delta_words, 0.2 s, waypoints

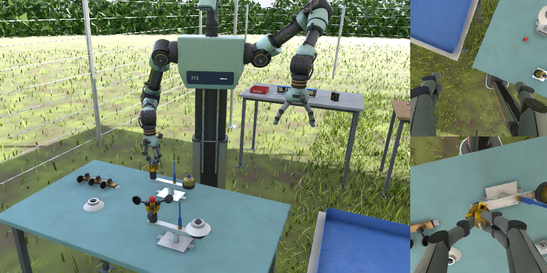R -251 721 1491, 4 100 -2, 84 -5 -54, 7, tips 0 -13 145, 12 12 146, -12 12 146. L 375 433 1294, 0 100 0, -100 0 5, 126, tips 0 75 145, 12 -74 147, -12 -74 147. Base. Camera 885, 1 36 93, 100 -2 0

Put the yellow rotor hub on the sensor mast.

R down 1 tipaway 0 open 11t500494500i500507500m500507500 L right 0 tipaway 0 B500501500
